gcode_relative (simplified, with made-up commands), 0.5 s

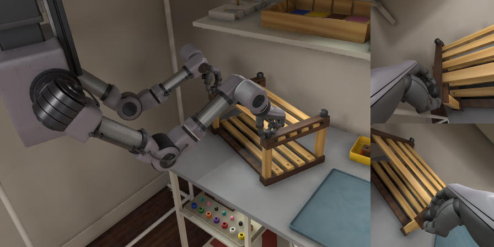R 649 -204 229, 0 -1 -100, 95 32 0, 32, tips 15 23 124, 23 70 125, 5 71 126, -11 40 63, -27 38 57. L 654 192 229, 0 -1 -100, -90 -44 0, 32, tips 15 -23 124, 23 -70 125, 5 -70 125, -11 -40 62, -27 -38 56. Base. Camera 48 -1013 924, 30 79 -54, 90 -41 -11

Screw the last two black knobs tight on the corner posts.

T1 G91 G1 X-1.0 Y-0.6 Z0.3 A-0.1 B0.0 C41.9 S20.2
T1 M100 (thumb) -0.1 4.9 0.0
T1 M100 (index) 0.2 -4.6 0.1
T1 M100 (middle) 0.0 -7.8 0.0
T2 G91 G1 X1.6 Y0.6 Z-0.1 A-0.3 B0.2 C42.2 S20.3
T2 M100 (thumb) -0.1 -4.6 0.0
T2 M100 (index) -0.1 5.6 0.0
T2 M100 (middle) 0.0 6.8 0.1
T2 M100 (ring) 0.2 -0.9 3.0
T2 M100 (little) 0.2 0.8 2.3
